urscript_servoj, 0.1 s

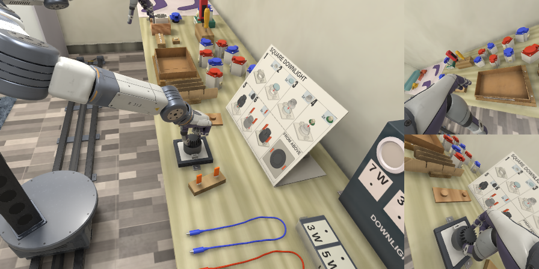R joints 52 104 -85 95 114 -21 -25, 388 -613 871, 0 0 -100, 100 0 0, 21, tips 15 22 124, 14 72 125, 7 45 63, -10 42 56, -22 41 51. L joints 75 2 -60 81 34 -99 60, 621 -67 1056, 0 0 -100, -100 0 0, 96, tips 15 12 123, 21 -106 124, 4 -106 125, -13 -107 122, -28 -104 102. Torso joints 696. Base. Camera -83 -1058 1468, 56 49 -67, 68 -73 4
servoj([0.9058, 1.8155, -1.4876, 1.6637, 1.9920, -0.3721, -0.4293]) # right
rq_move(198) # right
set_thumb([0.015, 0.022, 0.124]) # right
set_index([0.014, 0.072, 0.125]) # right
set_middle([0.007, 0.045, 0.063]) # right
set_ring([-0.010, 0.042, 0.056]) # right
set_little([-0.022, 0.041, 0.051]) # right
servoj([1.3167, 0.0295, -1.0529, 1.4106, 0.5933, -1.7318, 1.0430]) # left
rq_move(0) # left
set_thumb([0.015, 0.012, 0.123]) # left
set_index([0.021, -0.106, 0.124]) # left
set_middle([0.004, -0.106, 0.125]) # left
set_ring([-0.013, -0.107, 0.122]) # left
set_little([-0.028, -0.104, 0.102]) # left
set_torso([0.696])
set_base([0.000, 0.000, 0.0000])

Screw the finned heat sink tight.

servoj([0.7161, 1.8335, -1.3522, 1.7336, 1.5762, -0.2908, 0.1593]) # right
rq_move(238) # right
set_thumb([0.017, 0.041, 0.119]) # right
set_index([0.017, 0.052, 0.119]) # right
set_ring([-0.011, 0.042, 0.056]) # right
set_little([-0.021, 0.041, 0.051]) # right
servoj([1.3170, 0.0288, -1.0531, 1.4091, 0.5933, -1.7310, 1.0425]) # left
